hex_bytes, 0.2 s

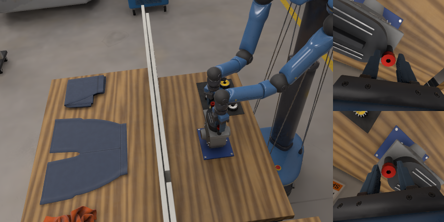R 170 1339 1338, 0 100 1, 82 0 -57, 38. L 189 1339 1158, 0 100 0, 41 0 -91, 38. Base. Camera 1582, -5 72 69, 100 7 0

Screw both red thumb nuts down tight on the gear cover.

7FB7FD7F78038012B597F8057FA8057FE8012BB992800800800
